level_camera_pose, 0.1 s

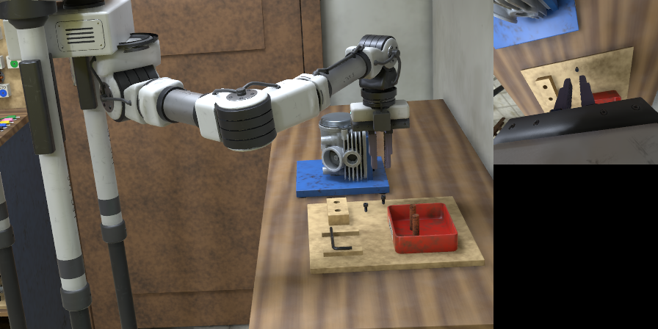R 227 554 1570, 0 100 0, 100 0 -3, 16. Base. Camera 657, -3 32 95, 100 8 0
R557639642500600500600500497016 B500500500

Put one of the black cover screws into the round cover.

R557646641500600500600500510016
